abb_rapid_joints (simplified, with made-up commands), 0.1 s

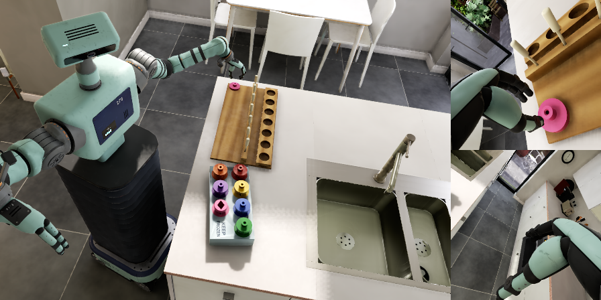R joints -18 106 70 92 148 -126 60, 312 -464 503, 0 0 -100, 100 0 0, 81, tips 13 -10 103, 18 89 104, 3 90 105. L joints -18 44 54 91 77 -89 17, 222 708 77, 0 0 -100, -84 -55 0, 33, tips 12 -17 105, 20 -62 105, 6 -62 105. Torso joints 356. Base. Camera 728 -578 1160, -24 59 -77, 89 46 8
T_ROB_R: MoveAbsJ [-17.7,106.0,69.9,92.4,148.3,-126.5,59.9], v10, fine, tool0;
T_ROB_R: g_MoveTo 80.6;
T_ROB_R: Set_thumb [12.6,-10.3,103.3];
T_ROB_R: Set_index [17.8,89.0,104.3];
T_ROB_R: Set_middle [3.4,89.6,105.3];
T_ROB_L: MoveAbsJ [-17.7,44.4,54.1,90.7,76.9,-89.2,17.3], v10, fine, tool0;
T_ROB_L: g_MoveTo 32.7;
T_ROB_L: Set_thumb [12.2,-16.6,104.8];
T_ROB_L: Set_index [20.4,-61.9,104.8];
T_ROB_L: Set_middle [5.7,-61.7,104.7];
Set_torso [356.2];
Set_base [0.0,0.0,0.0];

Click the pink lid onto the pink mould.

T_ROB_L: MoveAbsJ [-17.6,44.3,53.9,90.7,76.4,-88.9,17.1], v30, fine, tool0;
T_ROB_L: Set_thumb [12.3,-16.6,104.9];
T_ROB_L: Set_index [20.3,-62.0,104.8];
T_ROB_L: Set_middle [5.7,-61.6,104.6];
Set_base [0.0,-0.1,0.0];
